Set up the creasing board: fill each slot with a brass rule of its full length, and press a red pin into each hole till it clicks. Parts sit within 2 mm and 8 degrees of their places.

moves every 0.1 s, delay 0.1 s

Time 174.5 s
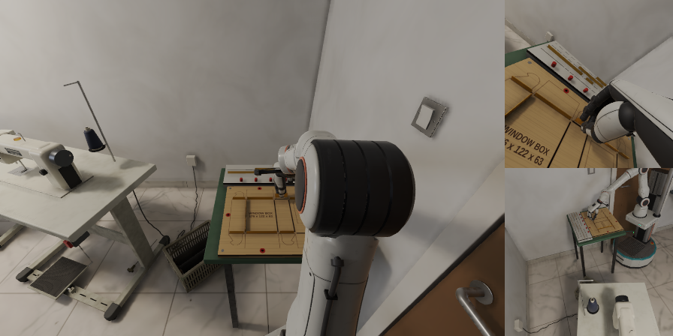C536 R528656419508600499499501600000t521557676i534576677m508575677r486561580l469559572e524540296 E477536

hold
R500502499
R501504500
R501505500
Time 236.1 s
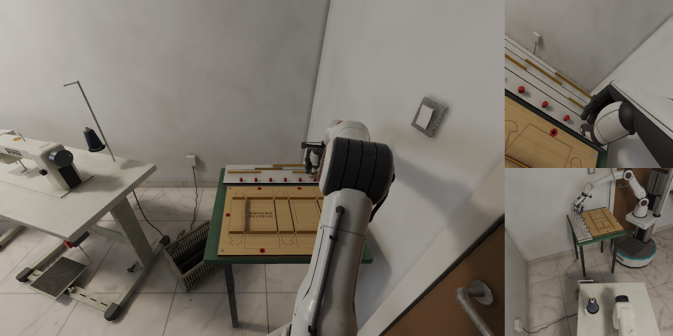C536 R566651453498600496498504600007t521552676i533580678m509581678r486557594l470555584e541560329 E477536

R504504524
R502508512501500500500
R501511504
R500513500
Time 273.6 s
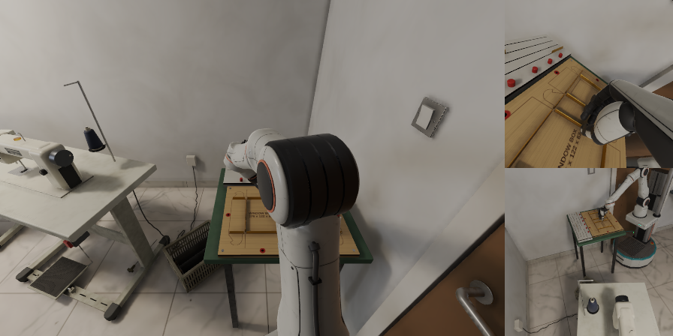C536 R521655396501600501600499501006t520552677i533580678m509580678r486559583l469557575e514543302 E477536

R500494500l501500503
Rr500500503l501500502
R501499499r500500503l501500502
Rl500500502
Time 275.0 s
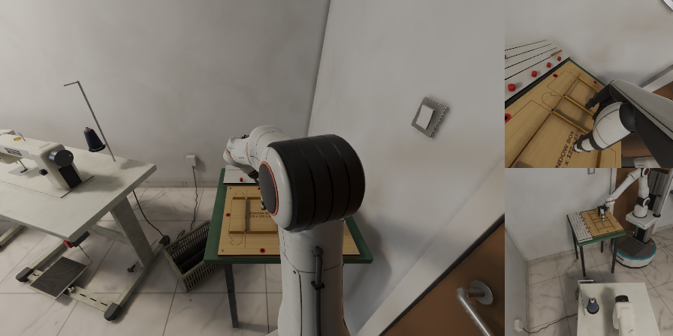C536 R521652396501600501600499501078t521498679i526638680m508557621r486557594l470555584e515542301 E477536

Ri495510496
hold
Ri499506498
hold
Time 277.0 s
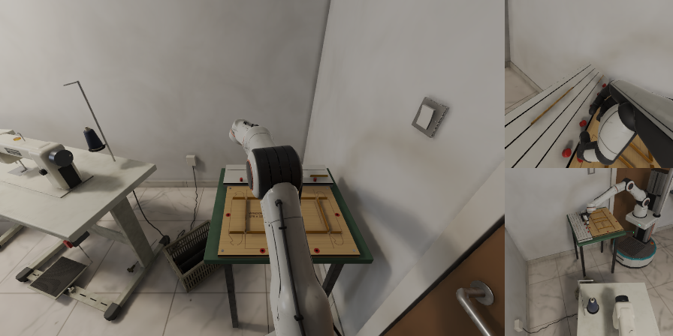C536 R523655443500600499599500517025t523531658i524593657m509562606r486557594l470555584e511563335 E477536

Rt501509499i500495500
Rt501506500
Rt500507500
Rt500500499i501497499m500500499
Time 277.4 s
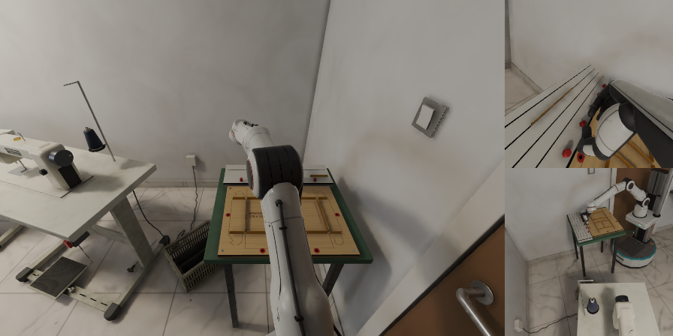C536 R519658446500600499598500518010t524543655i525587657m509562606r486557594l470555584e509566337 E477536

Rt500499499i500500499m499500500
R500500499t500502500
R500504499500499500500t500504499i500497499m500500499r500500499l500500499
R499510499t500502500i500500501m501500500r499500500l500500501
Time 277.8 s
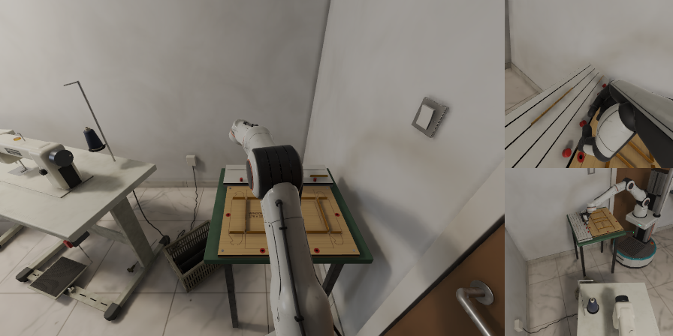C536 R519659446500600499598500519007t524545654i525586656m508562605r486557593l470555584e509566337 E477536

R499512500t500502500i500499500l501500500
R500510500i500501501m500500501r500500501l500500501
R501506499i500501500
R501503499
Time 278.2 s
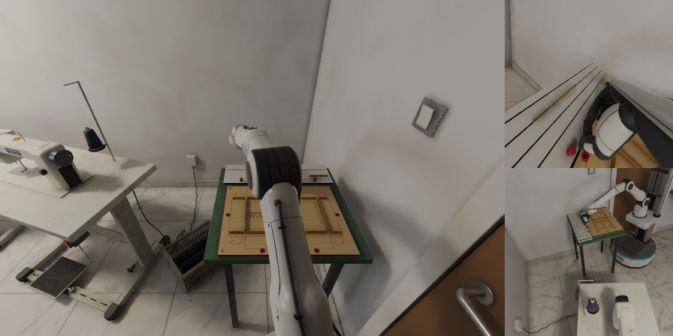C536 R519664446500600499598500519006t524547654i525586657m509561605r486557594l470555585e509567338 E477536

R500501499
hold
hold
Rt500501500i500498500
Rt500505500i500495500
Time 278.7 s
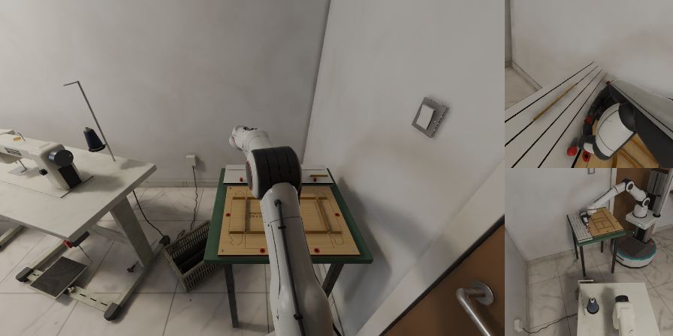C536 R519664446500600499598500519005t524547654i525586657m509562605r486557594l469555585e508567338 E477536

Ri500495500
Ri501495500
Rt500500499i500497498
Rt501509495i502490494m500500497r500501497l501500497
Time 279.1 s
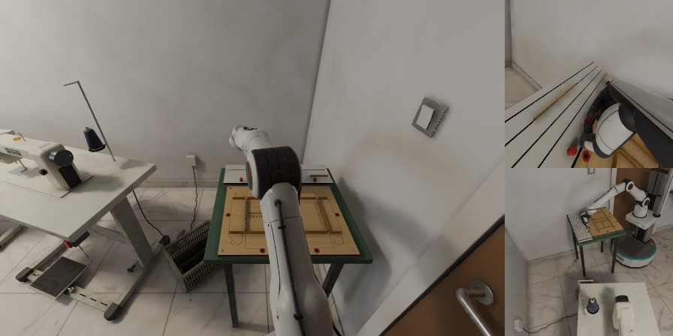C536 R519664446500600499598500519000t524550655i526582657m509561605r486557594l469555585e509567338 E477536

Rt502518490i503482489m500499495r500500496l501501496
Rt503521489i504480488r500500496
Rm500500495r500500496l501501496
Rt503521490i504480489m500500495r500500496
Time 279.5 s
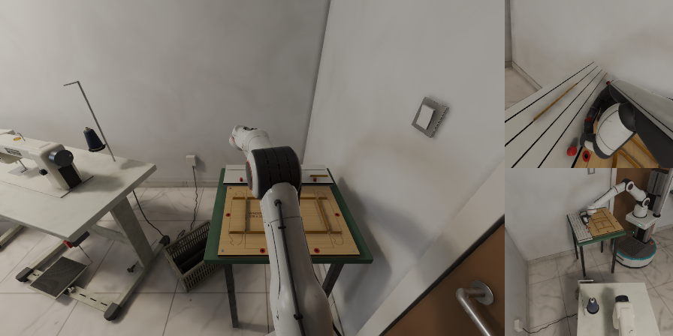C536 R519664446500600499598500519000t524552653i527580656m509561600r486557589l470556580e509567338 E477536

Rm500500496r500500496l501501497
R500496499m500500496r500501496l500501497
R500492499t504521489m500500496r500501496l500501497
R500486499
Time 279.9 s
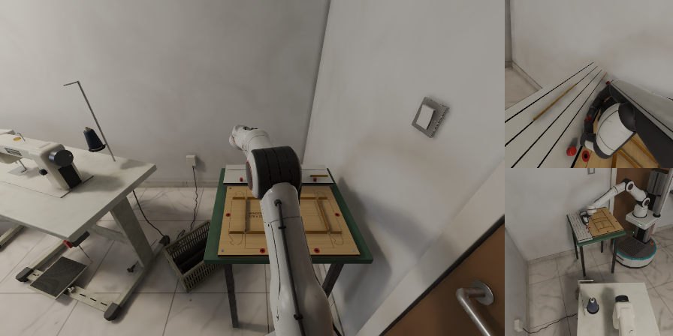C536 R519663446500600499598500519000t524552653i527580656m509561594r486558584l470558576e509567338 E477536

R500482499m500501497r499501496l500501497
R498482497
R494487495m500502498r499502498l500501498
R487493490
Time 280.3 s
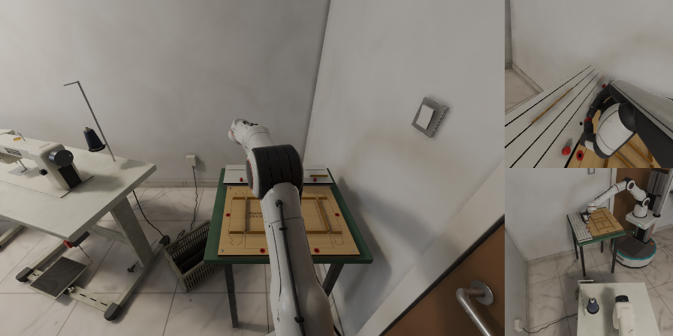C536 R518656445500600500598500519000t524552653i527580656m509562591r486559581l469559573e508565336 E477536

R482498485m500502498r500502499
R479499482
R478499482
R483502487
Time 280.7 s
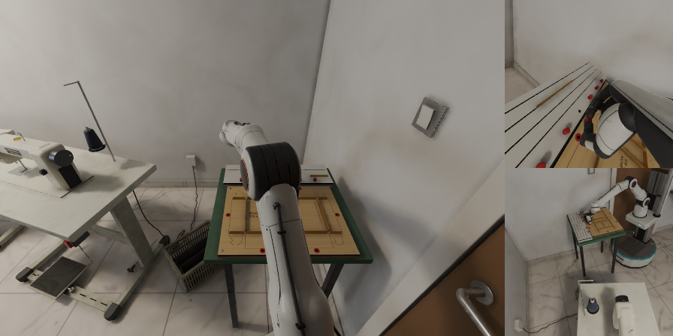C536 R509655438501600500598499519000t524552653i527580656m509564589r486560580l469559573e506561331 E477536

R489506491
R495510496
R498511498
R500510499
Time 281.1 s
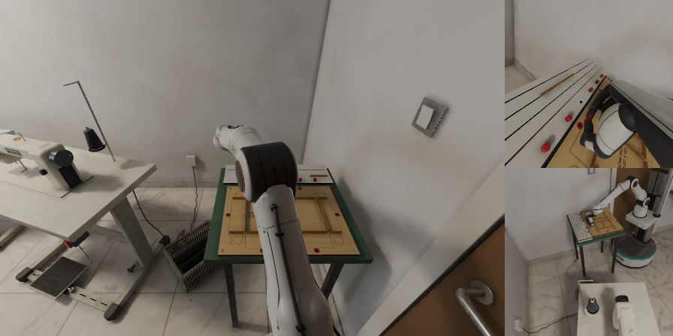C536 R506660436501600500598499519000t524552653i527580656m509564589r486560580l469559573e504562331 E477536

R501507499
hold
hold
hold
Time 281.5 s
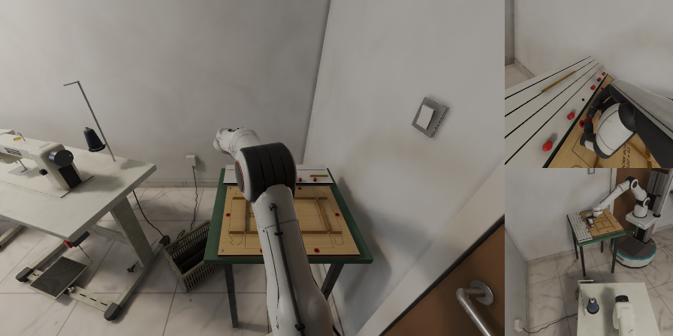C536 R506662435500600499598500519000t524552653i527580656m509564589r486560580l469559573e504562331 E477536

hold
R501504499
R501508499
R500508499
R500505499
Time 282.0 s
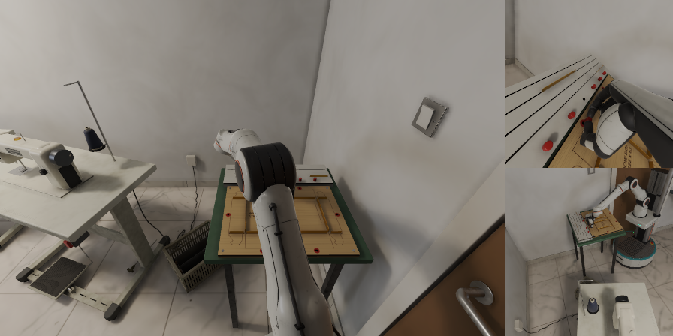C536 R506664436500600499598500519000t524552653i527580656m509564589r486560580l469559573e504562332 E477536

R500504498
R501504498
R500503499
Rt505521489r499501499
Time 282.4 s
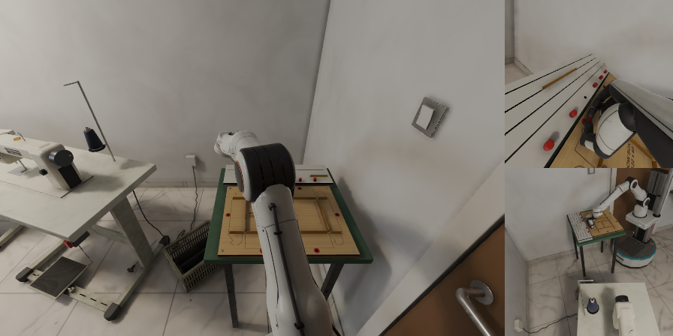C536 R506666435500600500598500519000t524552653i527581656m509564589r486560580l469559573e504563332 E477536

hold
hold
R500506498
R501509498499500500500
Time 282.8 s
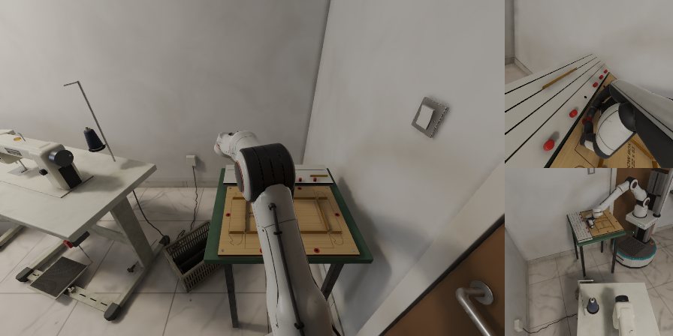C536 R506666435500600500598500519000t524552653i527581656m509564589r485561580l469559573e504563332 E477536

R501511497
R501513497
R501514497
R501513497t502521490i503479488
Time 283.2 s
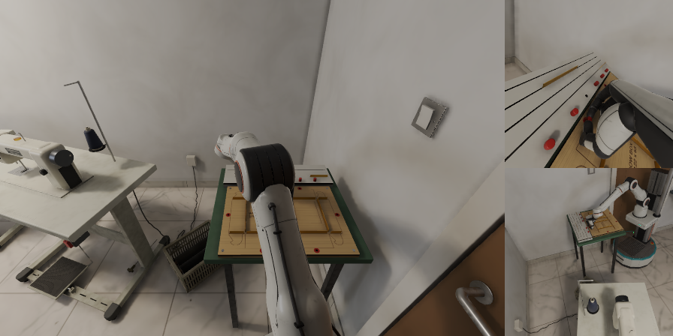C536 R506668435500600500598500519000t525552653i527580655m509564589r485561580l469559573e504563333 E477536

hold
R500513497498500500500
hold
hold
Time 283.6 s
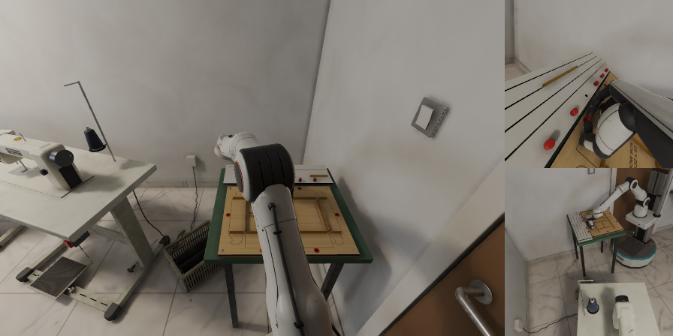C536 R506668436501600500598499519000t526552652i528580655m509564589r485561580l469559573e504564333 E477536

R501507499t501511496i501489495
R501501500499500501500t501500500i500499500
R500498501t500499500i500501500
R500495500500500500500t500498500i499502500
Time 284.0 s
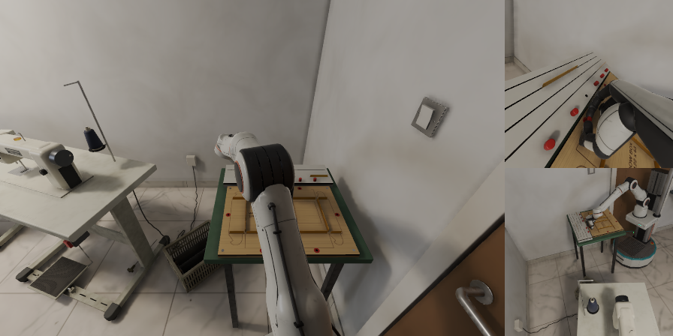C536 R506667435500600499598500519001t526550653i528581656m509564589r485561580l469559573e504564333 E477536

R500492500i500502500
R501487500t500499499
R501481499
R500477499t500500501i499502500m500498507r500500504l500500503
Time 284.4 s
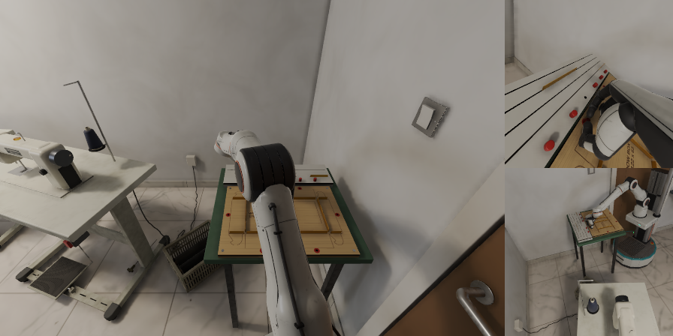C536 R506663435500600499598500519003t525549653i528583656m509564589r485561580l469559573e504562332 E477536

R498479503t500499502i498503501m500499508r500499506l500499505
R496486509t499499502i497503501m500500508r501495507l500498505
R494494516500500500500m500500508r500497507l501497507
R492499520t499499500m500499507r500501505
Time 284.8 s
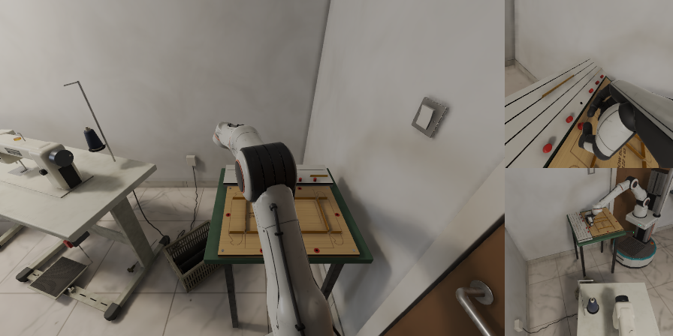C536 R505656439500600499598500519006t525548654i526586657m509563598r486557587l469558578e503564333 E477536

R493503517t500499500m500498505r500501505l501498504
R495507511m500500503l501500502
R498509505l501500502
R499511502r500499502
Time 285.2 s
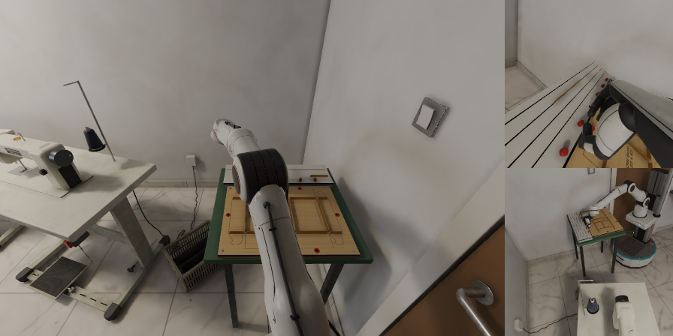C536 R503657445500600499598500518006t525547654i525587657m509562604r486558592l470556583e502569339 E477536

R500511500
R501510499
R501507499
R501504499
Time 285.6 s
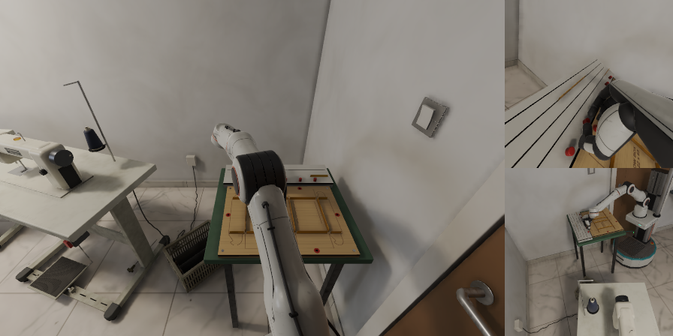C536 R502663445500600499598500519006t525547654i525587657m509562605r486557594l470556584e501571339 E477536

hold
R500500499
hold
hold
Rt500503500i500497500
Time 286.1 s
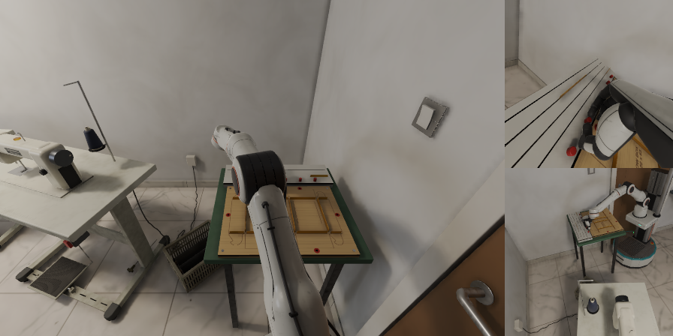C536 R502664445500600499598500519006t525547654i525587657m509562605r486557594l470556584e501571339 E477536

Rt500505500i501495500
Ri501495500
Rt500503500i501495500
Rt500502499i500496498r500500499
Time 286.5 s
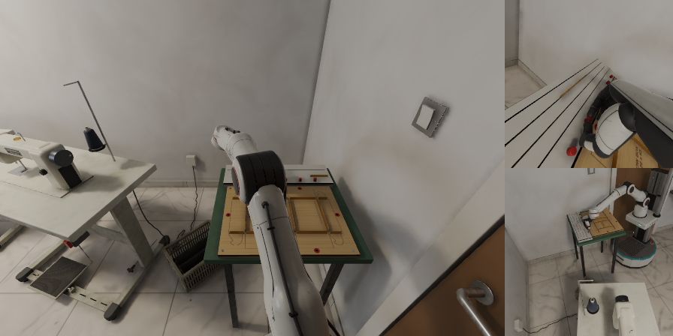C536 R502664445500600499598500519001t525550655i526583657m509562605r486557594l470556584e501571339 E477536

Rt501511494i502488493m500500497r500501496l500500497
Rt503519489i504481488m500499495r500500496l501500496
Rt503521489i504480488r500500496l501501496
Rt503521489i505479488m500500495r500500496l501501496
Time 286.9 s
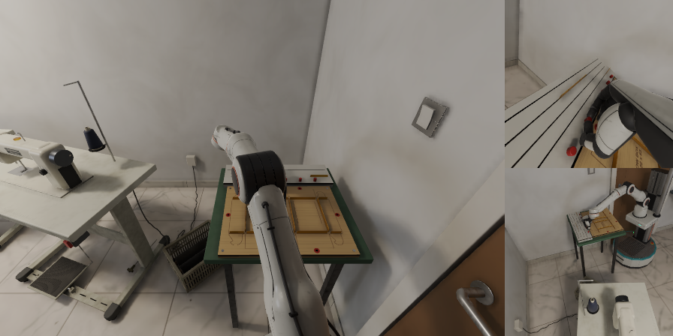C536 R502664445500600499598500519000t525552653i526581656m509561600r486557590l470556581e501571339 E477536

Ri504479488m500500496r500500496
R501498499m500500496r500501496l500501497
R501495499m500500496r500501496l500501497
R500491499m500500496r500501496l500501497
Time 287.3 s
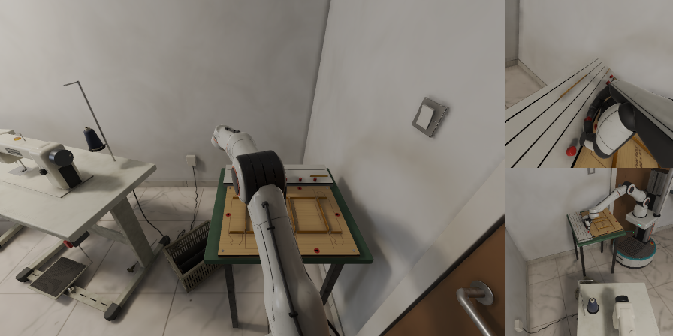C536 R502663445500600499598500519000t525552653i528581656m509562595r486558585l470557577e501571339 E477536

R500485499m500500496r499501496l500501497
R500481499m500501496l500501497
R498483495r499502498l500501498
R494489488
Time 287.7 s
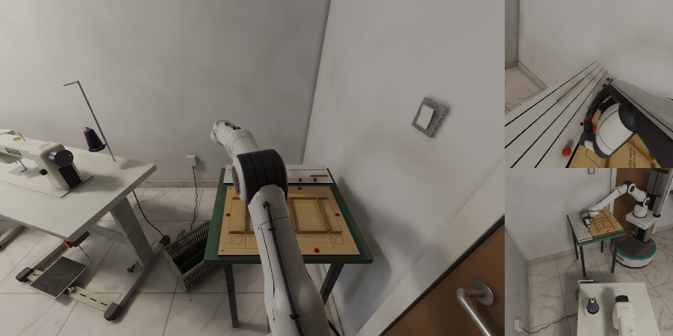C536 R501657444500600500598500519000t525552653i528581656m509563590r486559581l469559573e502569337 E477536

R487494477m500501499r500502499
R482497467
R478499460
R476500457
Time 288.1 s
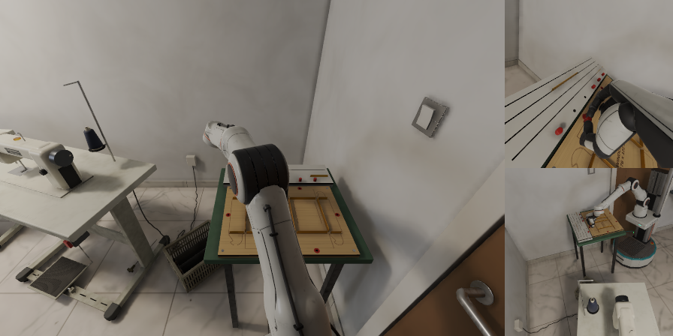C536 R495655434500600500598500519000t525552653i528581656m509564589r486560580l469559573e501563331 E477536

R475500456
R475500456
R475500455
R476499457
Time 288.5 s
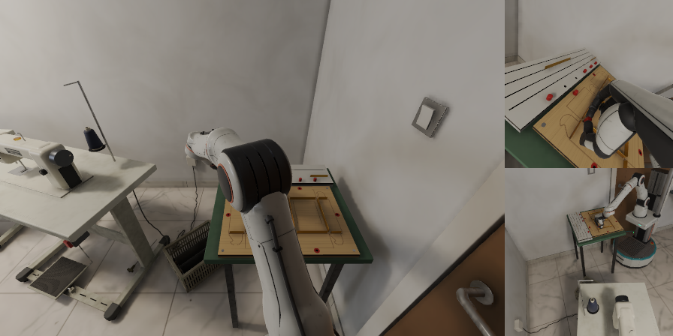C536 R482657409501600501598499518000t525552653i528581656m509564589r486561580l469559573e496554313 E477536

R478499459
R480500464
R486503475
R491507484
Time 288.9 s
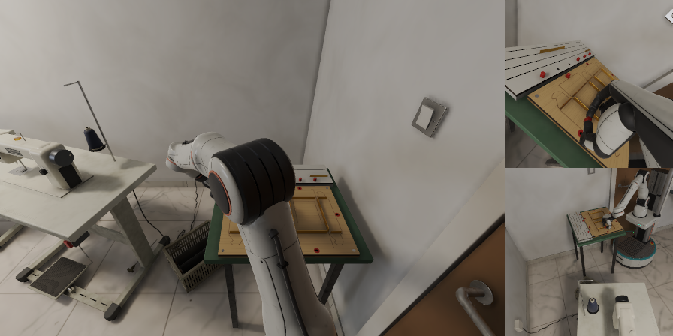C536 R473657394501600501598499518000t525552653i528581656m509564589r486561580l469559573e495550305 E477536

R497510493
R500511498
R501509499
R501506500
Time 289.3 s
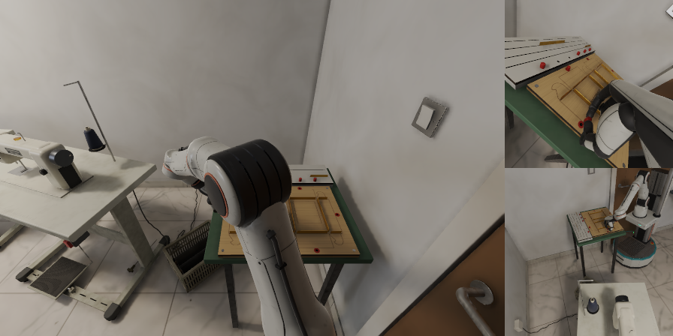C536 R472661392501600500598499518000t525552653i528581656m509564589r486561580l469559573e494551306 E477536

hold
hold
hold
R501499499
Rt504521489r500501499
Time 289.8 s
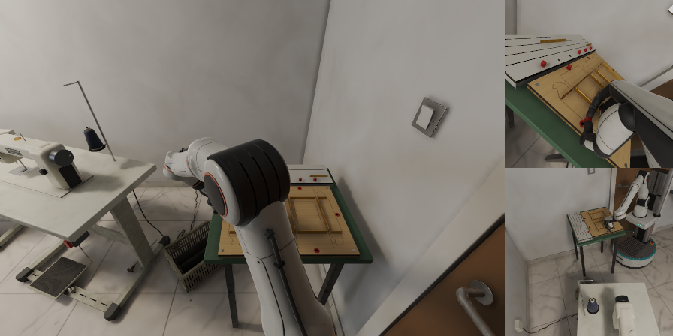C536 R472663392500600499598500518000t525552653i528581656m509564589r486561580l469559573e494551307 E477536

hold
R502499499
hold
hold
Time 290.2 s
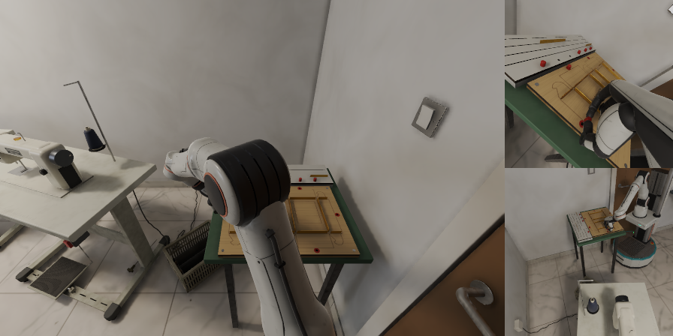C536 R472663392500600499598500518000t525552653i528581656m509564589r486561580l469559572e494551306 E477536

hold
R501503499
R501507498
R501508498
R501505499
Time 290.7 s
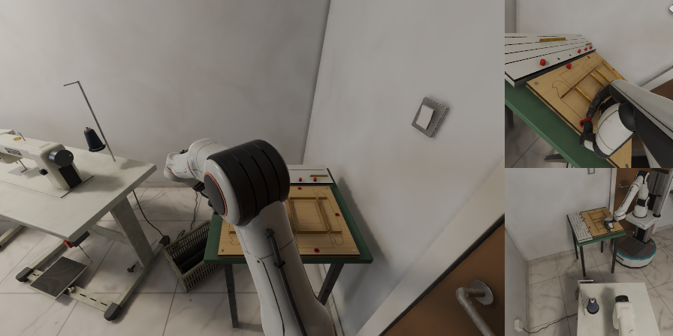C536 R472664392501600499598500518000t525552653i528581656m509564589r486561580l469559572e494551307 E477536

R501504499
R501504499
hold
R501502499
